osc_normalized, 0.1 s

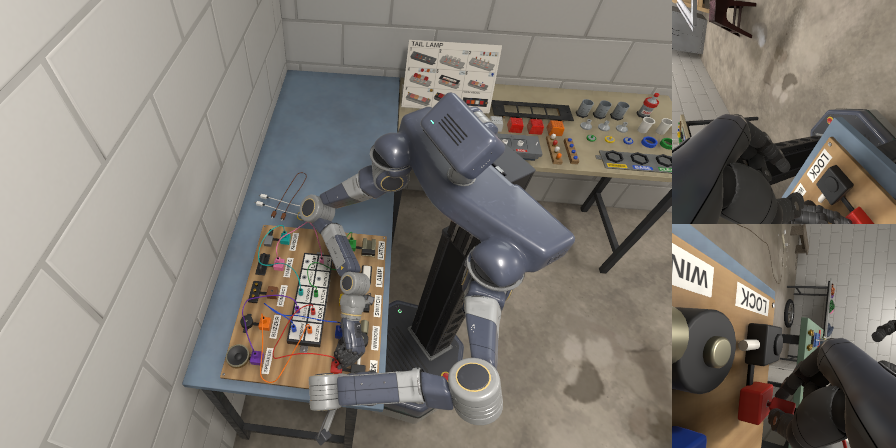R 428 100 56, 73 10 -68, -11 99 3, 1, tips 14 36 123, 16 59 126, 7 45 63, -10 43 56, -22 42 51. L 432 214 168, -16 -52 -84, 75 -62 24, 12, tips 15 -28 124, 15 -67 125, 6 -43 74, -10 -41 66, -21 -39 60. Base. Camera 649 487 1289, -30 -54 -79, -87 48 0

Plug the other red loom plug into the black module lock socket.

[0.000, 0.000, 0.000, 0.000, 0.000, 0.000, 0.97, -0.007, -0.014, 0.000, 0.000, 0.013, 0.000, 0.000, 0.000, 0.000, 0.000, 0.000, 0.000, 0.000, 0.000, 0.000, 0.000, 0.000, 0.000, 0.000, 0.000, 0.000, 0.74, 0.000, 0.000, 0.000, 0.000, 0.000, 0.000, 0.000, 0.000, 0.000, 0.000, 0.000, 0.000, 0.000, 0.000, 0.000, 0.000, 0.000, 0.000]
